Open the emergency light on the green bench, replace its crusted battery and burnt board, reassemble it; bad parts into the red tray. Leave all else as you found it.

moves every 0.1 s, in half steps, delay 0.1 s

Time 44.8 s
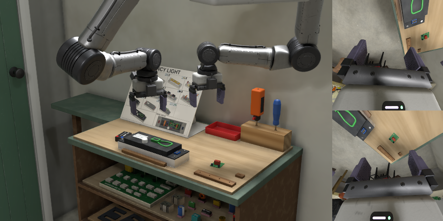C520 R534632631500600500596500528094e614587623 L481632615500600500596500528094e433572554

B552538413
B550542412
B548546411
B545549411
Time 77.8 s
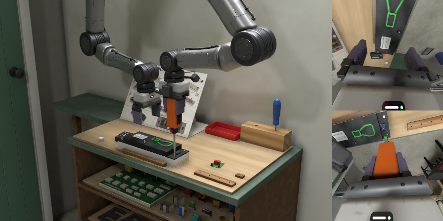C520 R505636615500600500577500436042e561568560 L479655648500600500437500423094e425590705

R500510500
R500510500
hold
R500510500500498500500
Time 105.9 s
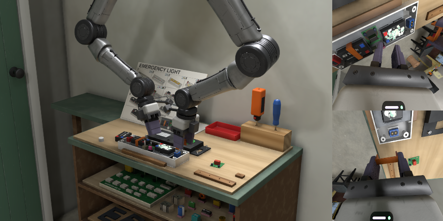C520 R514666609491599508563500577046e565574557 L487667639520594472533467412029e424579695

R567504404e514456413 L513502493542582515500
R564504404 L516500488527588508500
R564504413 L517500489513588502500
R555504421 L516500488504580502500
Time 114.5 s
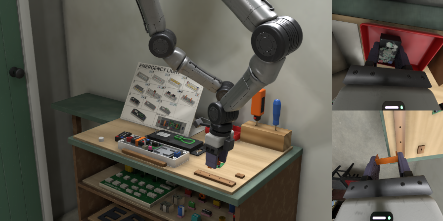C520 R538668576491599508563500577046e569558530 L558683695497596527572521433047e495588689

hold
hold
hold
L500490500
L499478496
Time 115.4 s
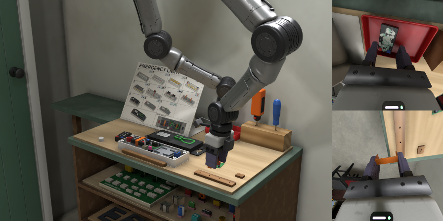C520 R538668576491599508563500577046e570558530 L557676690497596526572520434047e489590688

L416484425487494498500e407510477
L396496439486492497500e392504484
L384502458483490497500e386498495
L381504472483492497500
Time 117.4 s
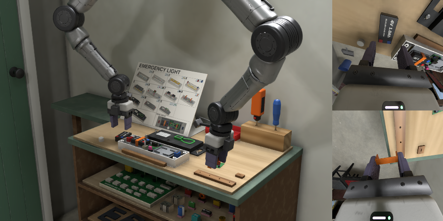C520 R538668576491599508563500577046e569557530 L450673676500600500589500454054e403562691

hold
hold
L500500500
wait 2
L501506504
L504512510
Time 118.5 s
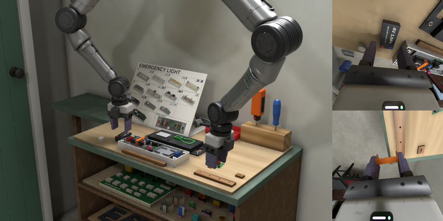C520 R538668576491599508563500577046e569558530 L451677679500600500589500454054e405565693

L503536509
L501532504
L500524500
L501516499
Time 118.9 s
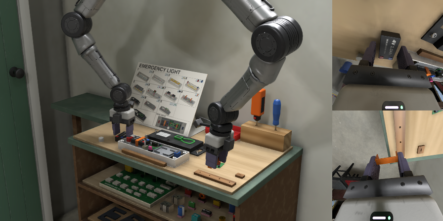C520 R538668576491599508563500577046e569558530 L452685681500600500588500453054e410569693

L500508500
hold
hold
L500500500500500500460
L500500500500500500460
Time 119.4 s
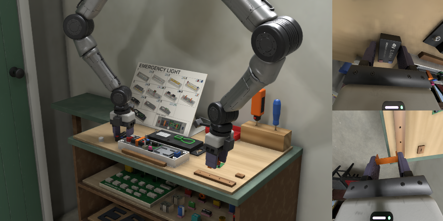C520 R538668576491599508563500577046e570558530 L452687681500600500588500453054e412571693

L500500500500500500460
hold
hold
L500500500500500500460
L500500500500500500490
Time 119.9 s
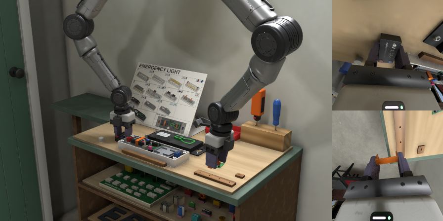C520 R538668576491599508563500577046e570558530 L452687681500600500588500453040e412571693

L500500500500500500490
L500500500500500500490
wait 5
L500496500
L500488500
L500472500
L501456499500502500500
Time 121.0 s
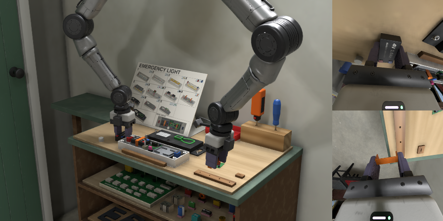C520 R538668576491599508563500577046e569558530 L452686681500600499588500453039e411570693

L509444489500512500500e475474518
L522444474500526500500e484482521
L543454452500550500500e506502519
L562470431500570500500e532526514
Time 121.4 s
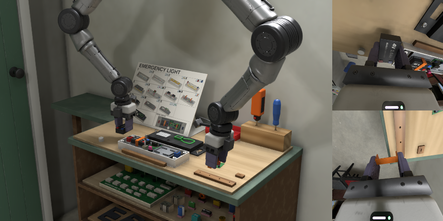C520 R538668576491599508563500577046e569558530 L454676679500600500584500445039e406565696

L576480418500584500500e553542510
L579484412500588500500e566552506
L578486411500592500500
L578486411500592500500
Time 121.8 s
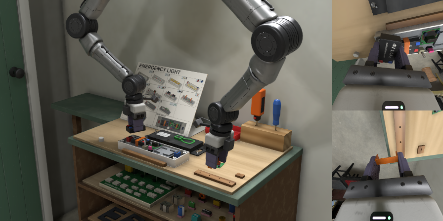C520 R538668576491599508563500577046e569558530 L471670661500600500533500406039e420576698

L579486409500592500500
L578486411499590501500
L573490417499584501500
L565498428499574501500
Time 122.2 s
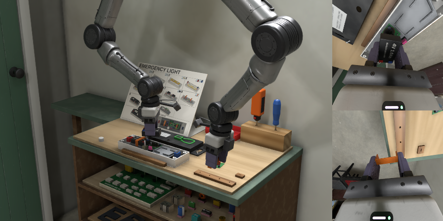C520 R538668576491599508563500577046e569558530 L487667642500600500468500405039e439586694

L545512449500554500500
L526522470500532500500
L509524486500514500500
L503518497
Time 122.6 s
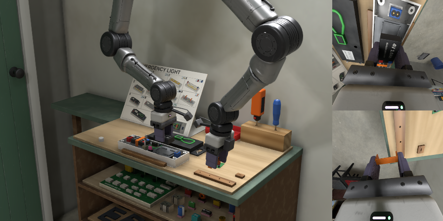C520 R538668576491599508563500577046e570558530 L496670633500600501439500421039e449589690

L500508500
L500502500
hold
hold
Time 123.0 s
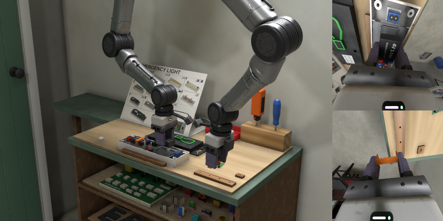C520 R538668576491599508563500577046e570558530 L496672633500600500438500422039e450589689

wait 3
L499508501
L499516501
L500524500
L501526499
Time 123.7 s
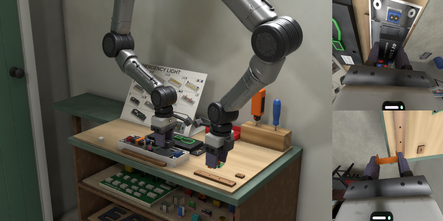C520 R538668576491599508563500577046e570558530 L496674633499600501438500422039e451590689

L500524500
L501518501
L501514501
L500510500
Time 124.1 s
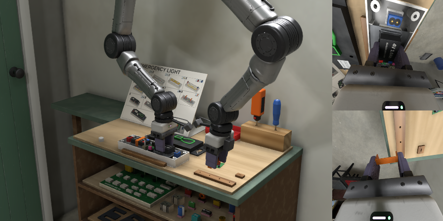C520 R538668576491599508563500577046e570558530 L496679633500600500438500422039e453590687

hold
L500500500
hold
hold
L500502500500500500511
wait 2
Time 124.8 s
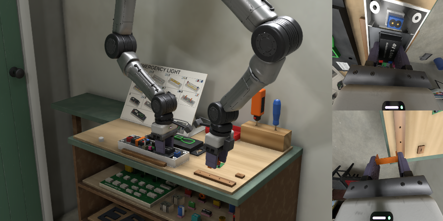C520 R538668576491599508563500577046e570558530 L496680633500600500438500422039e453590686

hold
hold
hold
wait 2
L500490500
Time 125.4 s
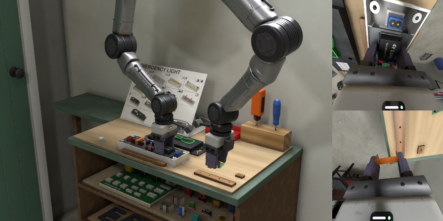C520 R538668576491599508563500577046e570558530 L496681633500600500438500422050e453590686

L499478501e498498516
L497462506e488496525
L493452512500500500496
L477448525
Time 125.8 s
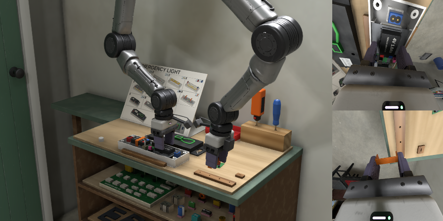C520 R538668576491599508563500577046e570558530 L495673634500600500438500422050e450589691

L460454543
L447466558
L446478559500502500500
L456488547
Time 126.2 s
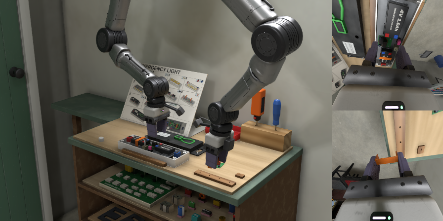C520 R538668576491599508563500577046e570558530 L487666643500600500438500422046e443586699

L472494532
L487498515
hold
hold
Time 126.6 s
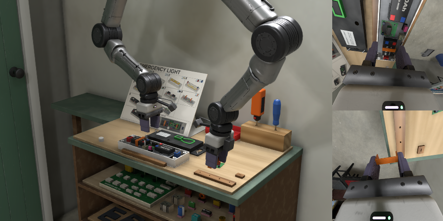C520 R538668576491599508563500577046e570558530 L482665648500600500437500422046e437583707

hold
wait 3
L503506497500500500479
L509512495
L514522489
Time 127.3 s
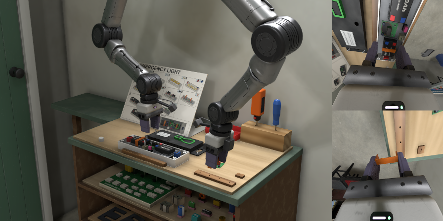C520 R538668576491599508563500577046e570558530 L482666648500600500437500422046e438583706

L519528485
L516534485
L512536489
L506534495
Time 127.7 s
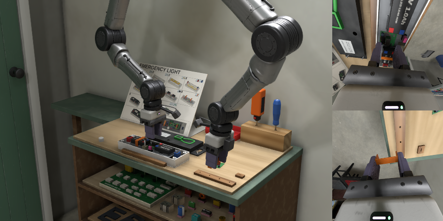C520 R538668576491599508563500577046e570558530 L485672645500600500437500422026e441585702

L504532499
L501524499
L500516500
L499508501
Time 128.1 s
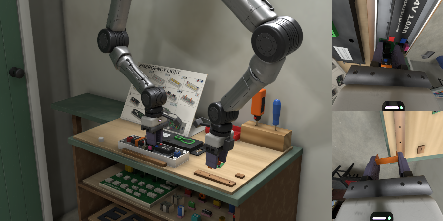C520 R538668576491599508563500577046e570558530 L486678645500600500437500422025e444587698

hold
hold
L500500500500500500475
hold
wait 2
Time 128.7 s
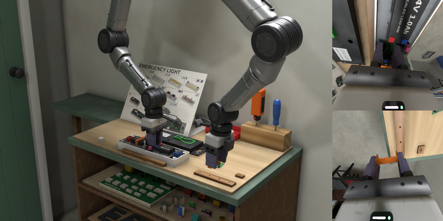C520 R538668576491599508563500577046e570558530 L486679645500600500437500422024e445587698

hold
hold
hold
hold
L500494500
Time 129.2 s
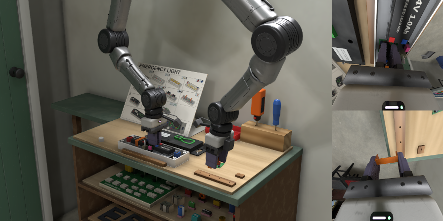C520 R538668576491599508563500577046e570558530 L486679645500600500437500422011e445587698

L500486500
L500470500
L501454501500498500500
L517446509500490500500e492492521
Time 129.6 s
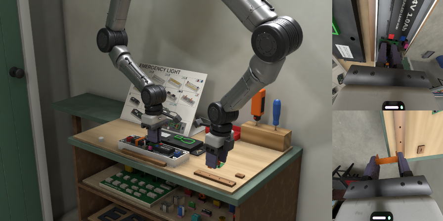C520 R538668576491599508563500577046e570558530 L486674645500600500437500422011e443586699

L538450517500480500500e501496518
L571466532500464500500e515502508
L592484543500450500500e526510495
L609496549500442500500e537514487
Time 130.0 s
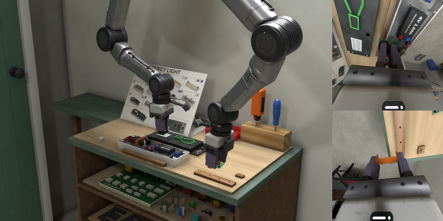C520 R538668576491599508563500577046e570558530 L496666650500600500453500412011e443585703

L610500553500438500500e544516483
L613500553501438499500
L613502553503438497500
L614502552502438496500
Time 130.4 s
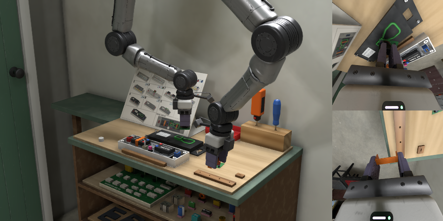C520 R538668576491599508563500577046e570558530 L522666662500600500502500400011e455589698

L614500555502438493500
L613500556504438493500
L613500553504438493500
L610500550504440493500
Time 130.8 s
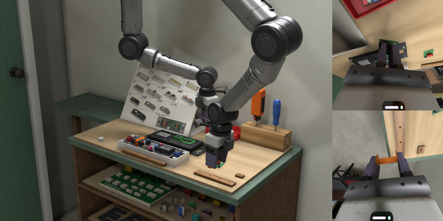C520 R538668576491599508563500577046e570558530 L543666673503600503541501409011e466591693

L600500548504446493500
L575500536504460493500e563494491
L547498524503474494500
L522500512
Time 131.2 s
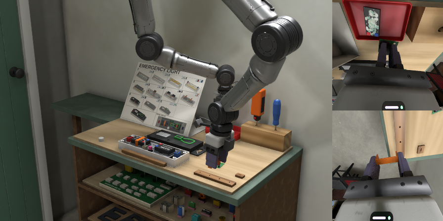C520 R538668576491599508563500577046e569558530 L562666682506600507571500429011e484591689

L506500503500496500500
L500500500
hold
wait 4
L504510504
